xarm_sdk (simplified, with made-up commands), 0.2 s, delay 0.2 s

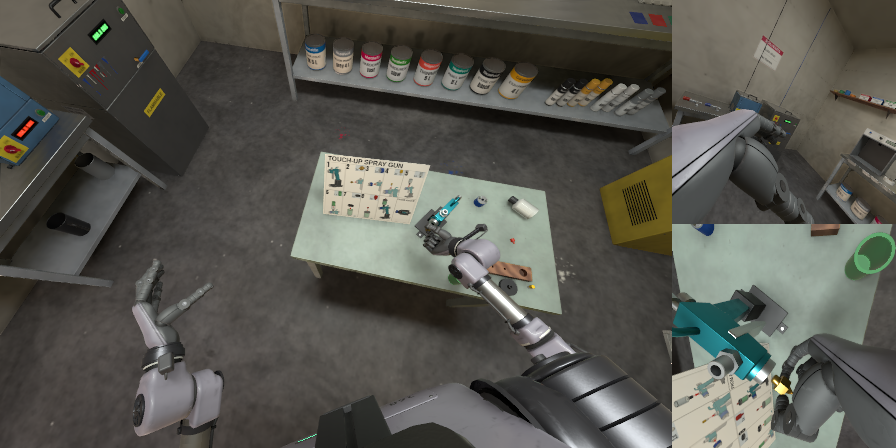R 384 -412 188, 89 37 -29, -21 -23 -95, 9, tips 15 29 108, 22 60 110, 5 45 62, -12 43 56, -28 40 51. L 383 286 451, 78 -52 -36, -61 -76 -22, 96, tips 15 12 123, 26 -105 124, 5 -106 125, -16 -106 122, -40 -102 103. Base. Head -18 69. Camera 213 -17 958, 34 -11 -93, -31 -95 0
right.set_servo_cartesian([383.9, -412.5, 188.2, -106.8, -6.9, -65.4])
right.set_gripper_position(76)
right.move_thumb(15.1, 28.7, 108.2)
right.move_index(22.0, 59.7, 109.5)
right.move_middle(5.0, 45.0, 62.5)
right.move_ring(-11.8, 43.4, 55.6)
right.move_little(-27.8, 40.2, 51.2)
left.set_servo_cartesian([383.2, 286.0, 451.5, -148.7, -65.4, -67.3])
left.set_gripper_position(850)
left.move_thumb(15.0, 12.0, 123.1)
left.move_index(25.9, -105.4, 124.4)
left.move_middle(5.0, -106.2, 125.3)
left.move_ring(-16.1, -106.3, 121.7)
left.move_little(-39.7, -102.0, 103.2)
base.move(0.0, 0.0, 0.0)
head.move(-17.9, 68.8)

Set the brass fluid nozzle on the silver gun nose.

right.set_servo_cartesian([386.2, -417.5, 188.1, -107.1, -7.1, -65.9])
right.set_gripper_position(0)
right.move_thumb(16.1, 35.3, 106.0)
right.move_index(21.1, 53.2, 106.6)
right.move_middle(5.0, 44.7, 63.1)
right.move_ring(-11.6, 43.5, 55.6)
right.move_little(-27.5, 40.3, 51.1)
left.set_servo_cartesian([383.3, 286.2, 451.3, -148.7, -65.4, -67.4])
base.move(0.2, -0.1, 0.0)
head.move(-17.8, 68.8)
